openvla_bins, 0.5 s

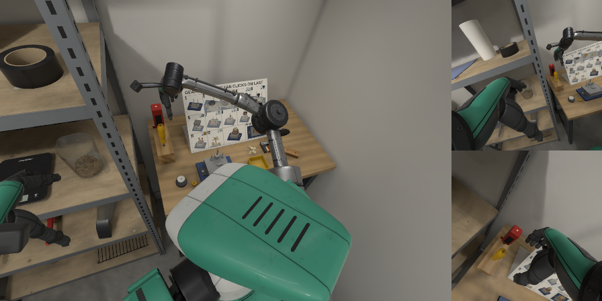R -217 -156 816, -10 63 77, -35 -75 56, 75, tips 15 2 125, 21 92 125, 4 92 125, -13 93 122, -27 93 108. L -297 101 384, 10 32 94, 43 84 -33, 96, tips 15 12 123, 21 -106 124, 4 -106 125, -13 -107 122, -28 -104 102. Base. Camera 850, 11 -62 -77

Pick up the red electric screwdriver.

81 99 176 127 131 130 199 128 128 128 128 128 128 128 128 128 128 128 128 128 128 128 128 128 128 128 128 128 255 128 128 128 128 128 128 128 128 128 128 128 128 128 128 128 128 128 128
